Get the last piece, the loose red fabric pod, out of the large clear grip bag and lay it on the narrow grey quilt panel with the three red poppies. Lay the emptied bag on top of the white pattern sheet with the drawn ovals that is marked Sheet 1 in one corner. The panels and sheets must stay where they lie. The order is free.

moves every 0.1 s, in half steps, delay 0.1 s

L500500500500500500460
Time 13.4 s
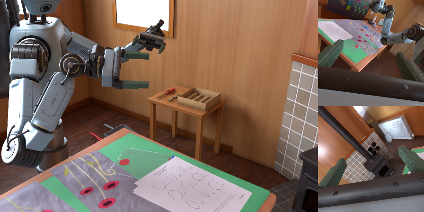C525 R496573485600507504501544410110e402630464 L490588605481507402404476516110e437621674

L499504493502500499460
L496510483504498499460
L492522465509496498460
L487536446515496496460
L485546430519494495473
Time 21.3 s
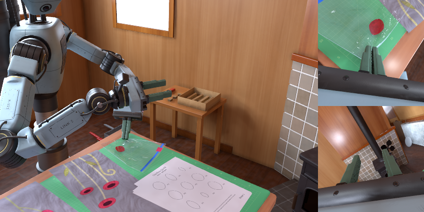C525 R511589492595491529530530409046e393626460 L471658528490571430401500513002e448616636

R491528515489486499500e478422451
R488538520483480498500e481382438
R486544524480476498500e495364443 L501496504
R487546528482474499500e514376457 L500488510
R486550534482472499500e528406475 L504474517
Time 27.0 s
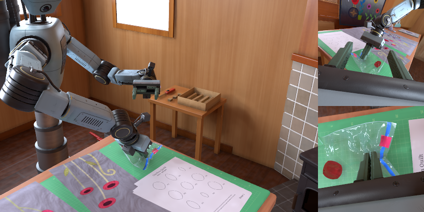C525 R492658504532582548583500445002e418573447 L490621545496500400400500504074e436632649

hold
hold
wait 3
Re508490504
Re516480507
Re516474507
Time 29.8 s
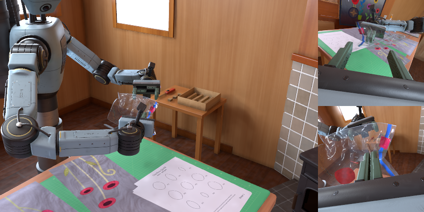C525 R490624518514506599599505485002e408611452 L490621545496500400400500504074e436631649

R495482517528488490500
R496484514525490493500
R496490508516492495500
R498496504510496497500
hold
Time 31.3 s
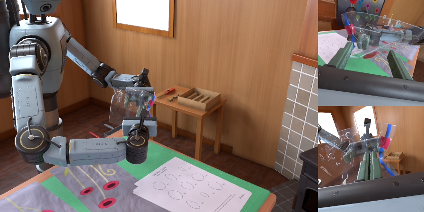C525 R489621521505483598600500495002e413623461 L483622526496500400400500504074e436631638

L498500468
L498500476
R500500503 L499500480500502500490
R500500503500498500500 L504500486
L507498492500502500490
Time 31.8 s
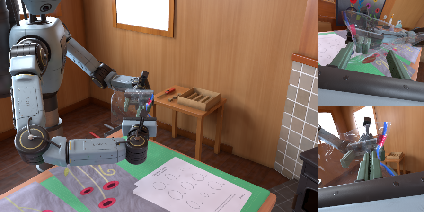C525 R489621521505483598600500495002e412623461 L484622520496500400400500504065e437630632

R503500503 L509498495500500500490
L510500497500500500490
L510500497500502500490
L509498498500502500490
L510498500500502500490
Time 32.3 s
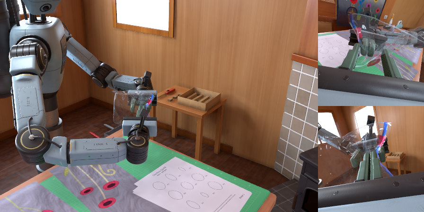C525 R489621521504483598600500496002e413623461 L487622519496500400400500504042e438628629

L508498501500500500490
L506500501
hold
hold
L502500509
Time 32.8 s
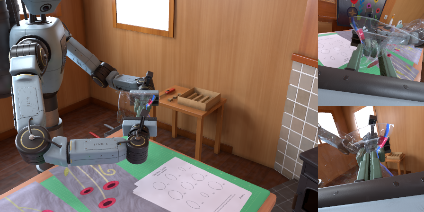C525 R489621521504483598600500496002e413623461 L488622519496500400400500504033e438627628

L501500517500500500493
L500500523
L500500526500500500490
L501500520500500500490
L501500514498500501490
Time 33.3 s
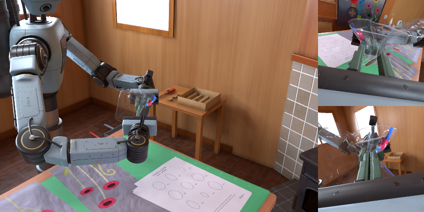C525 R489621522504482598600500496002e413623461 L488622522496500400400501504028e438628631

L502500512498500501490
R502502490 L502502512501500502490
hold
L502500509
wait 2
L502500509500500500510
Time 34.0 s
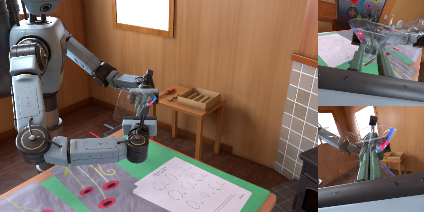C525 R489621522504482598600500496002e413624461 L488622523496500400400500504027e438628631

L502500512500500500506
hold
L499502506500502500491
hold
L500500497500500500490
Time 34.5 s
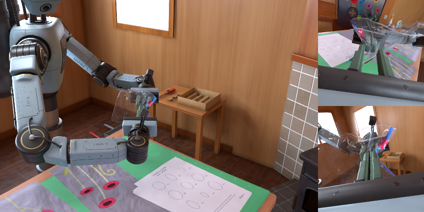C525 R489621521504483598600500496002e413623461 L488622524496500400400500504025e438629633

L499500496
L500500497500500500493
L500500497500500500493
hold
hold
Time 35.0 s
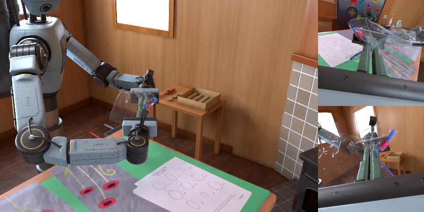C525 R489621521504483598600500496002e413623461 L488622524495500400400500505007e438628632

hold
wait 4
L500500510
L501500520
L501500517500500500495
hold
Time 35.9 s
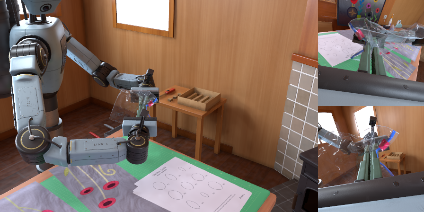C525 R489621521504483598600500496002e413623461 L488622527496500400400500504005e438629634

hold
L500500500
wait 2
L500500510
L501500517
L501500514
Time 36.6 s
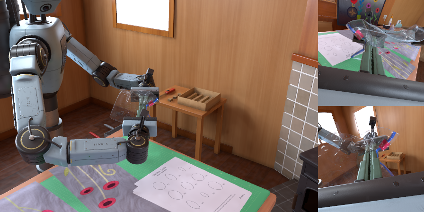C525 R489621521504483598600500496002e413623461 L488622527495501400400500505002e438629635

L502500509
hold
hold
L503498516
L503498523
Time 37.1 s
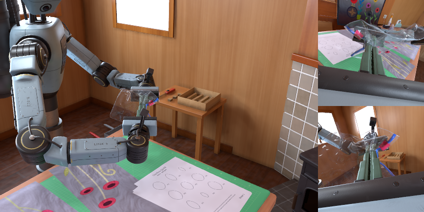C525 R489621522504482598600500496002e413623461 L488622529495501400400500505002e438629636

L502498522
hold
hold
hold
hold
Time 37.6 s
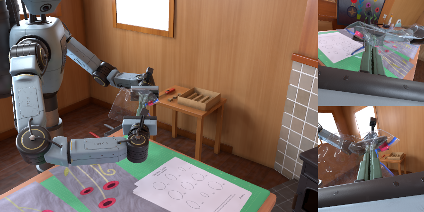C525 R489620522504482598600500496002e413624461 L488622530495501400400500505002e438630638

L505498519
L506498526
L504498525
hold
hold
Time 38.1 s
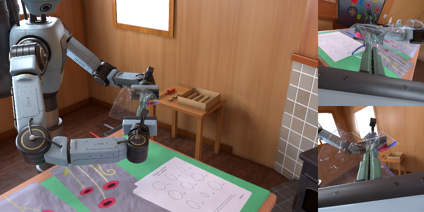C525 R489620522504482598600500496002e413624461 L488622533496501400400500504002e438630640

hold
hold
L502500509
L501500514
L502500512
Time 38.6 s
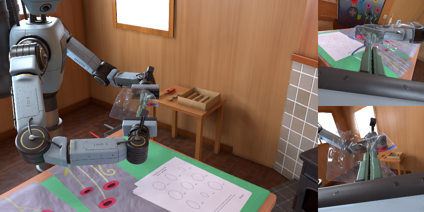C525 R489621521504483598600500496002e413623461 L489622535496501400400500504002e437630641

hold
L500500500
hold
L500500503
L500500516
L501498527
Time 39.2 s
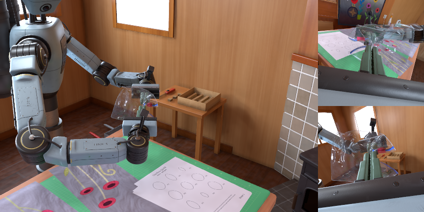C525 R489621521504483598600500496002e413623461 L489622536495500400400500505002e437631642

L500498523
hold
hold
hold
L503500503
L502500506
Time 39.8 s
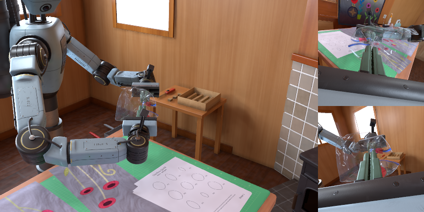C525 R489621521504482598600500496002e413623461 L489622539495501400400500505002e437631645

L501500514
L502500524
L503498523
hold
hold
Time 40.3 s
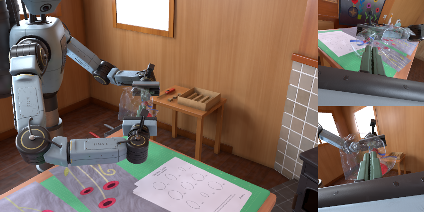C525 R489621521504483598600500496002e413623461 L489622543496500400400500504002e436631648

hold
hold
L500500513
L500500526
L501500520
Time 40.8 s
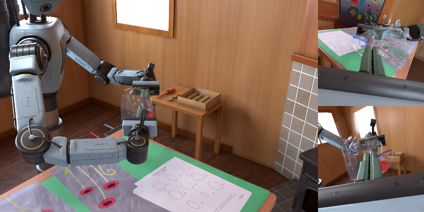C525 R489621521504483598600500496002e413623461 L489622545496501400400500504002e436632649

hold
L501500502
hold
hold
hold
Le503496507
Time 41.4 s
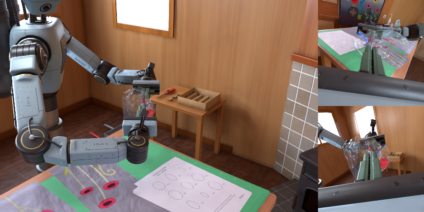C525 R489621521504483598600500496002e413623461 L489622547495500400400500505002e435632650

Le510488515
R499500498 Le512484518
R495502494 L496500495
R489504486498502501500 L491502489500502503500
R475508472495502504500 L481506474501502504500
